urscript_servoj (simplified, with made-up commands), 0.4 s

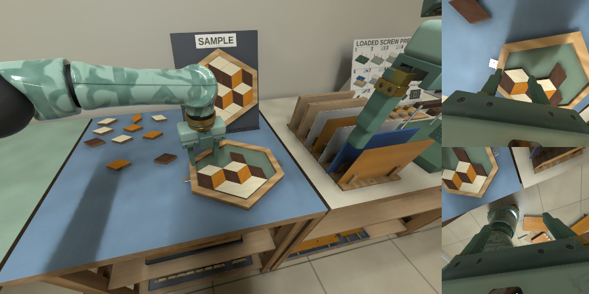R joints 151 60 -94 121 -103 136 -164, 379 -256 280, 0 0 -100, 0 -100 0, 110. L joints 119 10 -106 82 133 -95 113, 559 19 67, 1 1 -100, 27 -96 -1, 55. Torso joints 183. Base. Camera 222 -6 420, 73 -5 -68, -7 -100 0
right: servoj([2.6317, 1.0394, -1.6393, 2.1156, -1.7940, 2.3762, -2.8696])
right: rq_move(0)
left: servoj([2.0843, 0.1788, -1.8501, 1.4267, 2.3240, -1.6574, 1.9650])
left: rq_move(127)
set_torso([0.183])
set_base([0.000, 0.000, 0.0000])

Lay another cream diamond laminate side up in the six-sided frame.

right: servoj([2.6326, 1.0388, -1.6397, 2.1157, -1.7947, 2.3772, -2.8698])
left: servoj([2.1465, 0.4699, -1.9082, 1.7317, 2.2858, -1.6138, 2.0702])
set_base([0.000, 0.000, 0.0003])
